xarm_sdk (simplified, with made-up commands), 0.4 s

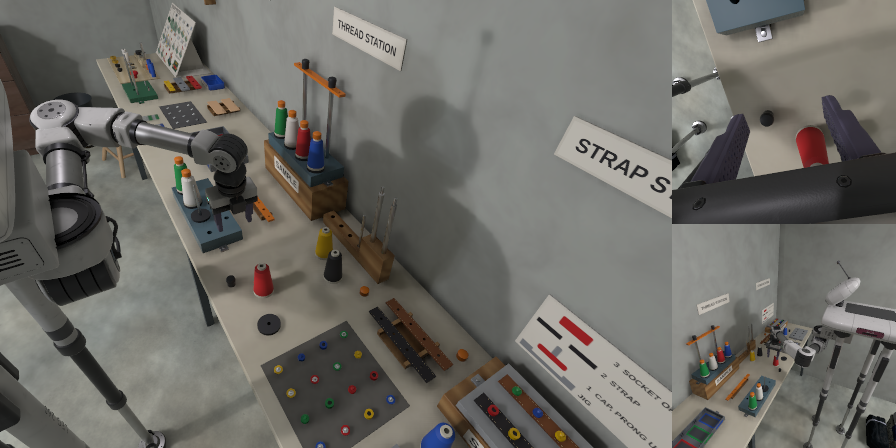R 558 153 172, 1 15 -99, 100 0 1, 66. Base. Camera 345 -571 830, 45 60 -67, 84 -54 8
arm.set_servo_cartesian([558.1, 153.0, 171.5, 179.5, -8.7, 90.0])
arm.set_gripper_position(514)
base.move(0.0, 0.0, 0.0)

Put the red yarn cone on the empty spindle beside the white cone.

arm.set_servo_cartesian([576.1, 57.3, 143.3, 179.4, -1.4, 89.8])
base.move(-0.1, 0.0, 0.0)
